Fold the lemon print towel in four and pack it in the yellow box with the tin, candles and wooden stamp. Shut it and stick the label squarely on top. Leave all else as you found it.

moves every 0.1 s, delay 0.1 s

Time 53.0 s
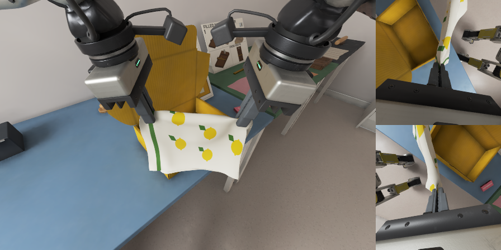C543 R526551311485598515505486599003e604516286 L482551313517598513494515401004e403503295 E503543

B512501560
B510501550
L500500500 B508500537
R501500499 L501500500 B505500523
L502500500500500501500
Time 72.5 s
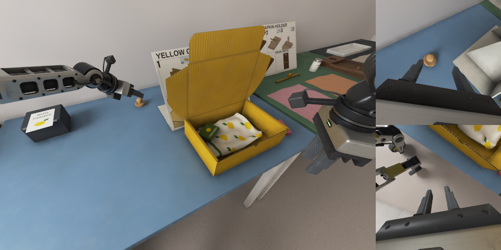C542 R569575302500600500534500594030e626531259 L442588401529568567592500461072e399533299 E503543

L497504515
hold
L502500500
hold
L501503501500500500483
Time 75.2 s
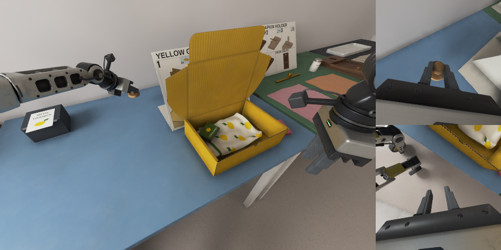C542 R569576302500600500534500594030e626531259 L440586406529567569592500461026e403536302 E503543

L515476449498506501500
L521490443497508501500
L524497441498508501500
L525498440498508501500
L527498441497509502500e485497479
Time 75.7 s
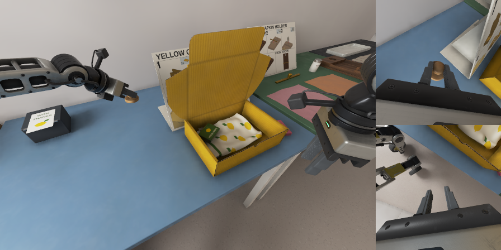C542 R569576302500600500534500594030e626532259 L449577377535569564587501451026e387526288 E503543

L529499443497509502500e489496483
L532499444497510502500e493496488
L535499445497510502500
L538500448498510502500
L542501452498510502500
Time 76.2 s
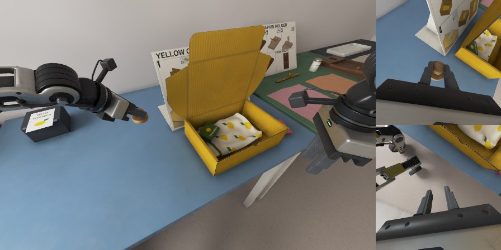C542 R569575302500600500534500594030e626532260 L465575347542573554578502437026e382524279 E503543

L548501459497511502500
L554501469497511502500e528489535
L558503484497511502500e542488543
L560503500498511502500e551490544
L559503514498510502500e553493539
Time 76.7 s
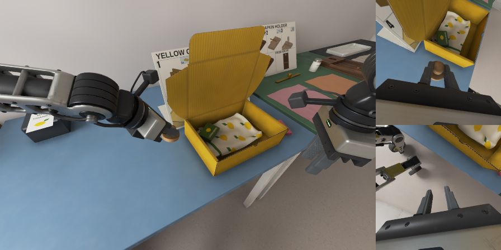C542 R569576302500600500534500594030e626532260 L493576331548577542564502423026e394520294 E503543

L556502524498509501500e553497532
L554502531498508501500e551501526
L551502534499507501500e553505522
L549502534499507501500e551508517
L545502532499506500500
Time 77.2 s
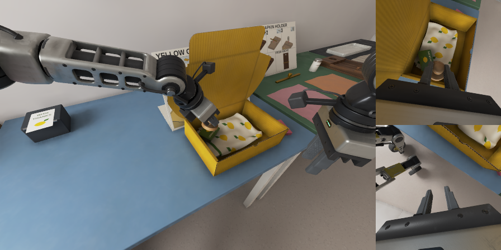C542 R569576302500600500534500594030e626532259 L523578344551580531551501414026e423519310 E503543

L536501527499505500500
L525500520500504500500
L512500511
hold
hold
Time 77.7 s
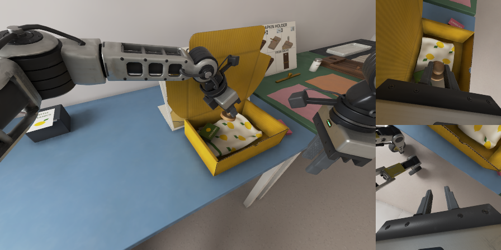C542 R569575302500600500534500594030e626532259 L537578354553581526544500410026e441524314 E503543

hold
hold
hold
L503513502
L506526504
L509536505
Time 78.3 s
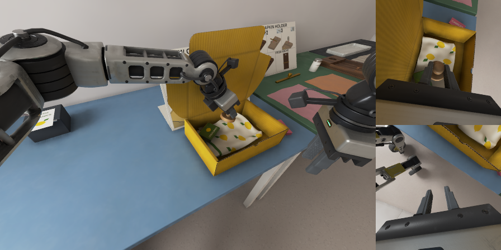C542 R569575302500600500534500594030e626532260 L538582355553581526545500410026e442525315 E503543

L509537505
L507533503
L505524503
L504519503
L504517502
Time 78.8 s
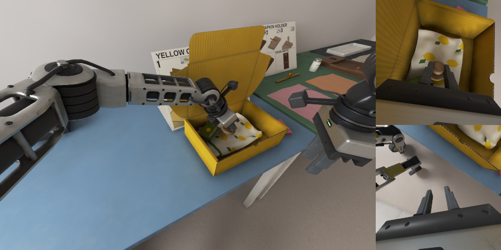C542 R569575302500600500534500594030e626532259 L542599357553581526545500410026e448535315 E503543

L502510501
L500503500
L500500500
hold
L500500500500500500518
hold
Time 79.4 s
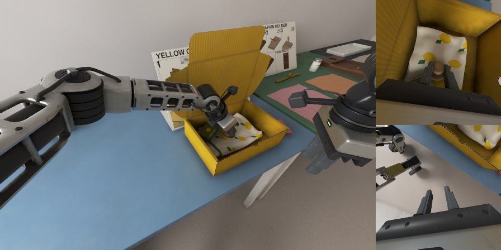C542 R569575302500600500534500594030e626532259 L543602357553581526545500411026e450538314 E503543

hold
hold
L500497500
L497486498
L494473497
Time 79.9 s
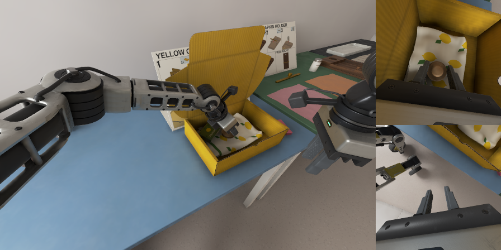C542 R569575302500600500534500594030e626532259 L542602357553581526545500411044e450538315 E503543

L490459495e486471501
L485452492499500501500e480466499
L473457487499501503500
L461469481498502506500
L451483477497503508500
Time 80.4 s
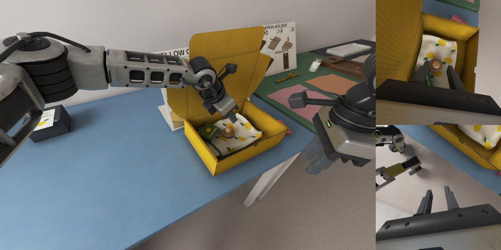C542 R569576302500600500534500594030e626532259 L535582354551582526544500410044e440524314 E503543

L446494475496504510500
L443499474495504510500
L443500473495504510500
L443501473496504511500
L443501473496504511500e462492479
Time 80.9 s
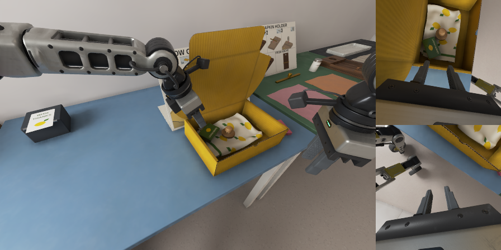C542 R569576302500600500534500594030e626532259 L506577340539590518539502408044e417517308 E503543

L443500473495504510500e463493476
L443500473495504510500e464496474
L443500473495504511500e465500473
L442500473496504511500e466501470
L442500473496504511500e468503468
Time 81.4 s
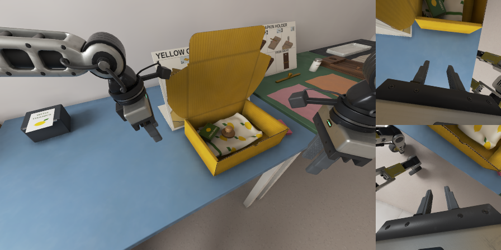C542 R569575302500600500534500594030e626532259 L476576326522597509532502405044e397514295 E503543

L444499474495504510500e470505466
L449499477496503509500e476505468
L454500479496503509500e478508470
L461500481497503508500e483509474
L468500485497502506500
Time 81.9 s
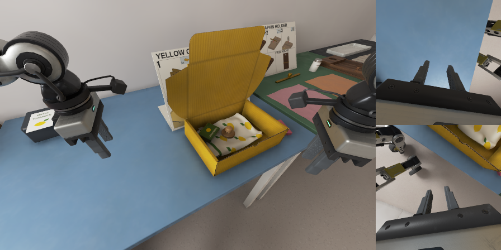C542 R569576302500600500534500594030e626532259 L448576314506600503526501403044e381517277 E503543

L481500492498501504500
hold
L499500500
hold
hold
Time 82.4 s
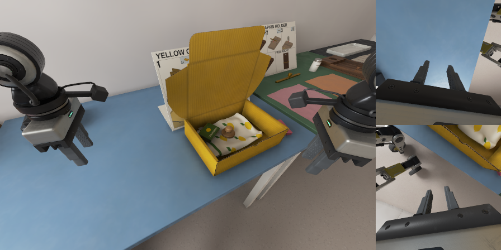C542 R569575302500600500534500594030e626532259 L439575309500600500524500403044e378520271 E503543

B495500495
B488500488
B479500479
B470501470
B462502462
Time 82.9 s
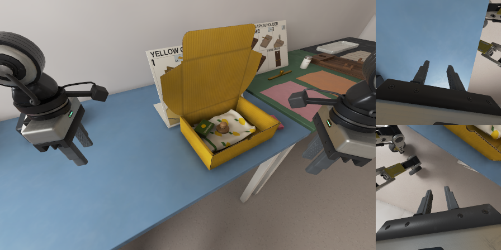C543 R569575302500600500534500594030e625532262 L439575309500600500524500403044e377520271 E503543

L500500499 B454502454
R501500499 L501500500 B448502448
R501500498 B443503442
R500499499500501500500 B438504438
B434504434
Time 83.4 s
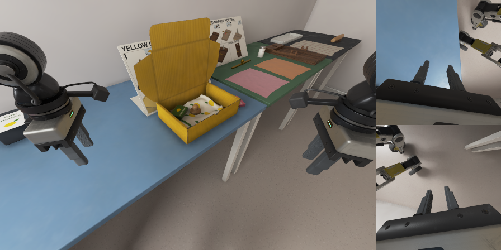C542 R569576302500600500534500594030e625532265 L439575310500600500524500403044e377520272 E503543

B432504431
B431504429
R500500500 L500500500500501500500 B430505429
B430505430
B432504432
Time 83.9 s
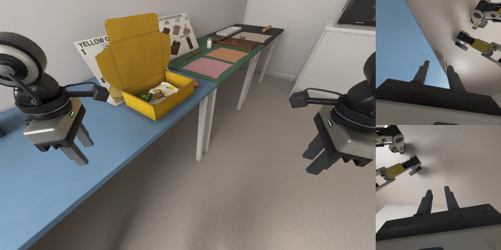C542 R569575302500600500534500594030e625532266 L439575310500600500523500403044e377519272 E503543

B436504435
B440504439
R499500500500500500500 B445503444
B450502450
R500501501 B457501457
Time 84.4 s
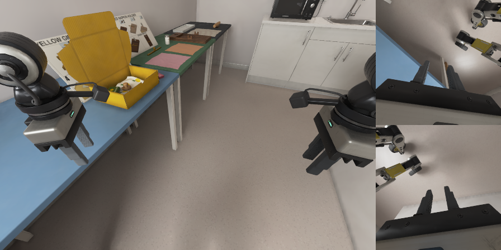C542 R569575302500600500534500594030e625532264 L439575310500600500523500403044e377520272 E503543

L499501500 B465501465
B473501473
L499501501 B481501481
R499500501 L499500501 B490500489
L499500501500499500500 B499500497
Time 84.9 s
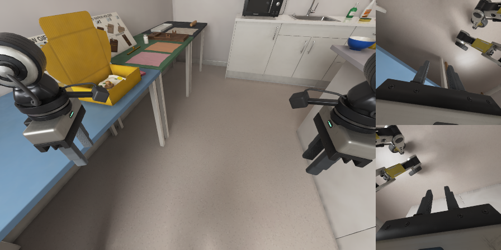C542 R569575302500600500534500594030e626532260 L439575310500600500523500403044e378520272 E503543

B507500500
B514500501
B521499500
B528499500
B535500500
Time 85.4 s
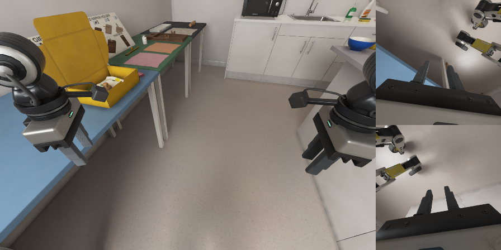C542 R569575302500600500535500594030e626532258 L439575310500600500524500403044e378520270 E503543

B541501501
B547500501
B552500500
B557500500
B561500501
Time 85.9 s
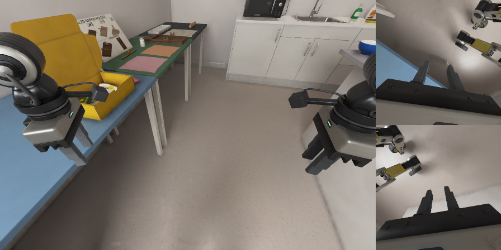C542 R569575302500600500534500594030e625532256 L439575310500600500524500403044e378520268 E503543

B565500501
B568500501
B570500500
B572500501
B573500501
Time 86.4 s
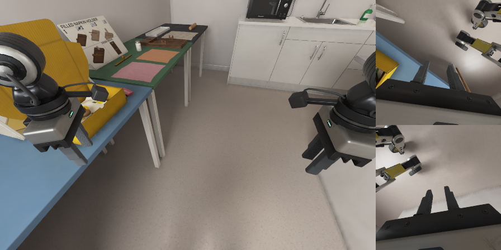C542 R569575302500600500534500594030e626532255 L439575310500600500524500403044e378520267 E503543

B573500501
B571500500
B570500501
B568500501
B566500501
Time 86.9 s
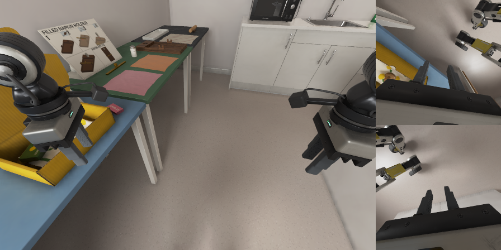C542 R569575302500600500534500594030e625532255 L439575310500600500524500403044e378520268 E503543

B562500500
B557500500
B552500501
B547500501
B542500500
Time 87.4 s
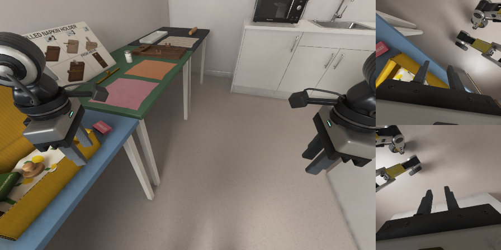C542 R569575302500600500534500594030e626532257 L439575310500600500524500403044e378520269 E503543

B536500500
B529500500
B522500500
B514500500
B507500501
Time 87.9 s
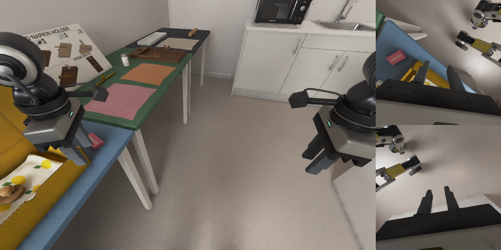C543 R569575302500600500534500594030e626532258 L439576310500600500524500403044e378520270 E503543

B502500503
B501500508
B501500516
L500500500 B503500524
R499500501500499500500 B504500532
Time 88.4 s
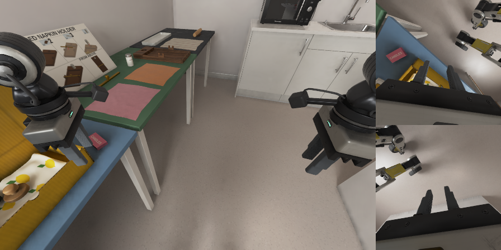C542 R569575302500600500534500594030e626532258 L439575310500600500524500403044e378520272 E503543

B505500540
L499500500 B505500548
B506501554
B506501560
B507500565
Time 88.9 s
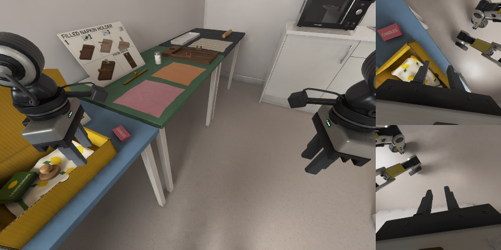C542 R568575302500600500534500594030e626532256 L439575309500600500524500403044e379520273 E503543

L500500499 B507500570
R500500500 B508501574
B508501578
B508500580
L500500500 B508500582
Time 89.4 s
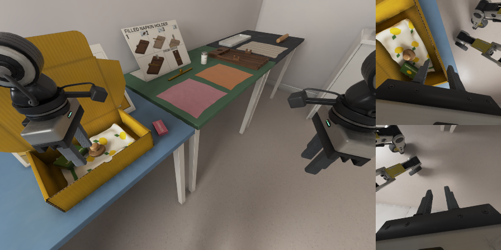C542 R568575302500600500534500594030e627532255 L439575309500600500524500403044e379520274 E503543

B509501583
B509501583
B508501583
B508501581
B508501579
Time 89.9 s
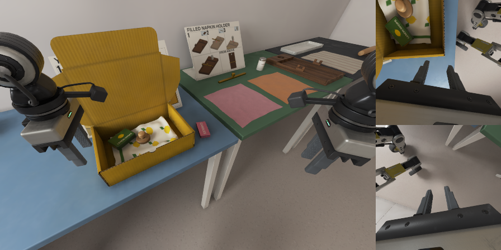C542 R568576302500600500534500594030e626532255 L439575309500600500524500403044e379520274 E503543

B508500576
B507500572
B507500567
B507500562
B506500556
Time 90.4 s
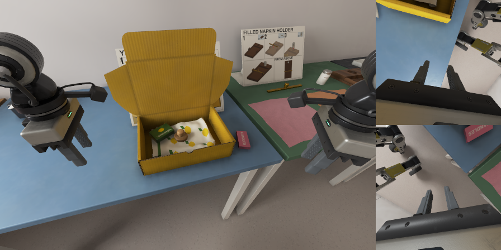C542 R568575302500600500534500594030e626532256 L439575309500600500524500403044e379520273 E503543

B505501550
B504501543
B504500536
L501500501 B503500528
R501500500 B502500520
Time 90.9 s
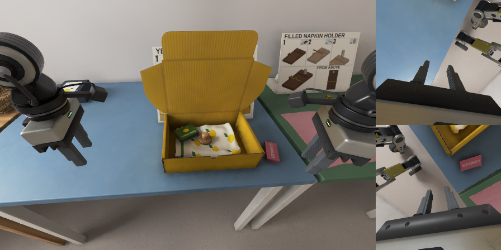C542 R568575302500600500534500594030e626532258 L439575309500600500524500403044e378520272 E503543

B501500511
R501500499
L501500500
hold
hold
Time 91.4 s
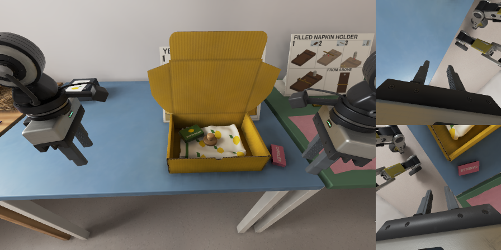C542 R569575302500600500534500594030e626532259 L439575309500600500524500403044e378520271 E503543

R502503505499507499538
R505506511497515499500
R506509515496521498500
R507511518496525498500
R507512520496528497500
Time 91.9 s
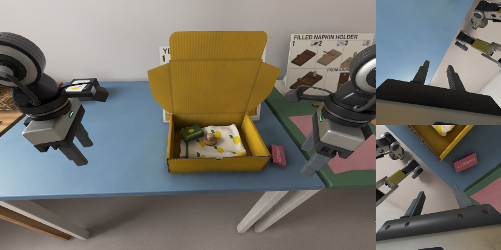C542 R571578307502600495555503583068e625533262 L439575309500600500524500403044e378520271 E503543

R508512521495530497500
R508512521495531497500
R508513521495531497500
R508513522496530497500
R507512522496530497500
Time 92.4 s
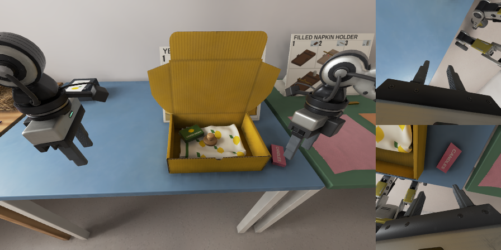C542 R575585318501599485592506540068e621535270 L439575309500600500524500403044e378520271 E503543

R507512521495530498500e492500513
R507512521495530498500e492501512
R507511520496528497500
R506510518497524497500
R504508515497520498500
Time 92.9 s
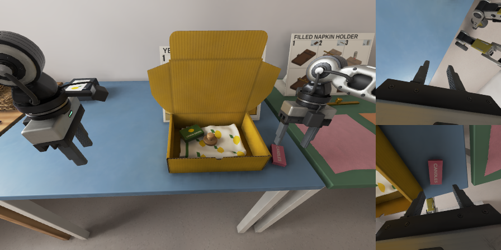C542 R579591330495597477599502486068e616536278 L439575309500600500524500403044e378520271 E503543

R503507511498516499500
R502504506499509499500
hold
hold
hold
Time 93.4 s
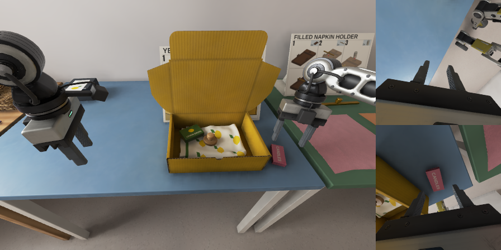C542 R580594334491597475594500467068e613538281 L439575310500600500524500403044e378520271 E503543

R498512500
R496524500500501500500
R496527499
R497523498
R498521498
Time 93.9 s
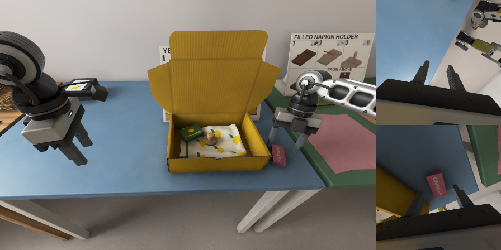C542 R579603333491596475594500466068e613541281 L439575309500600500524500403044e378520271 E503543

R499518499
R500510499
hold
hold
hold
R500500500500500500462
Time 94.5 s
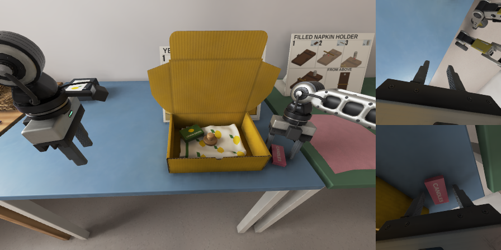C542 R578609333491597475594500466068e612544281 L439575309500600500524500403044e378520271 E503543

hold
hold
hold
hold
hold
R500487502
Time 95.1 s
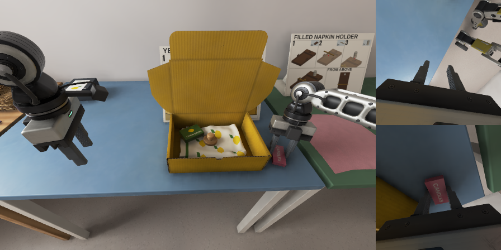C542 R578609333491597475594500466038e612544281 L439575309500600500524500403044e378520271 E503543

R501472503
R501458505
R500451504500498500500
R494453496501490501500
R486461486502480501500
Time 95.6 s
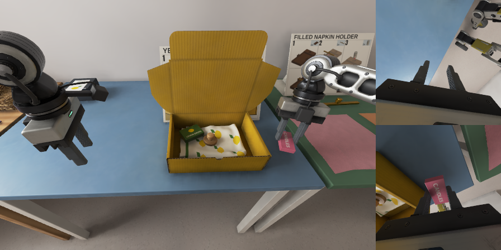C542 R578590334492597476595500469038e613538282 L439575309500600500524500403044e378520271 E503543

R480477478503473501500
R477491476503470501500e503493497
R477499477503469501500
R476501481502468501500
R476501486502468501500
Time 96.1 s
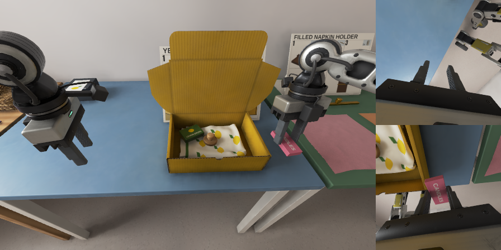C542 R567581323502598480598502521038e614533280 L439575310500600500524500403044e378520271 E503543

R477501492501468500500
R478501498501468499500
R478501503501468499500e484490517 Le500499500
R478501509500469499500e480487519
R479501515500469498500e479492519
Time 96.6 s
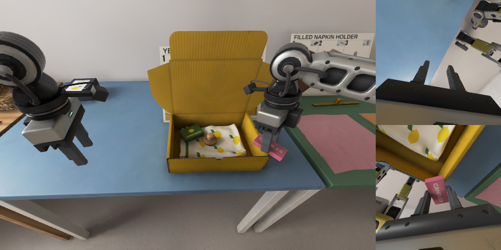C542 R555582321514598487568500573038e608532287 L439575310500600500524500403044e378520271 E503543

R480502521500468498500e475495520
R480501526499468498500e472489520
R481501529499470497500e472488518
R483501528499473497500
R487501523499478497500
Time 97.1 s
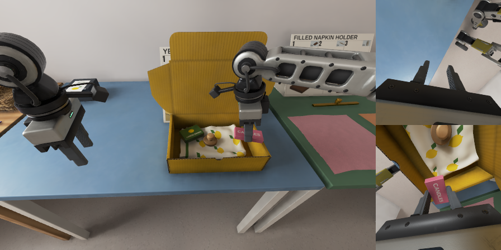C542 R544583334523597496517500599038e594527298 L439576310500600500524500403044e378520271 E503543

R491500517500484498500
R496500509500491499500
R499501502500497500500
R500501500
R500500500
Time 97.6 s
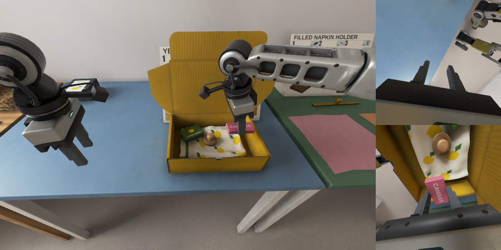C542 R541584340526597501497500600038e587526301 L439576309500600500524500403044e378520271 E503543

R500502500
R501512500
R503525500
R505534500
R505538500
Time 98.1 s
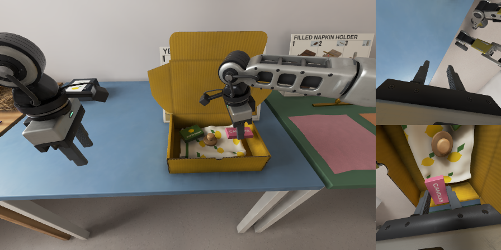C542 R541591340526597500497500600038e588529301 L439576309500600500524500403044e378520271 E503543

R504532500
R503524500
R502519500
R502517500
R501510500
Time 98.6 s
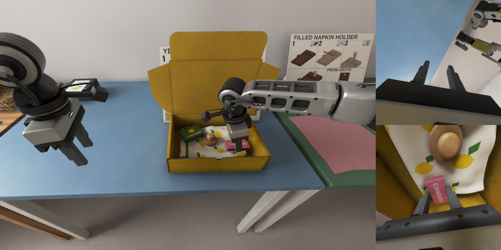C542 R543606340526597500497500600038e588537301 L439576309500600500524500403044e378520271 E503543

hold
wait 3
R500501500
hold
hold
R500501500500500500519
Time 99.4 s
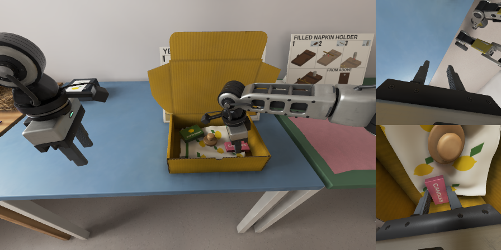C542 R543607340526597500497500600038e588538301 L439576309500600500524500403044e378520271 E503543

hold
hold
hold
hold
hold
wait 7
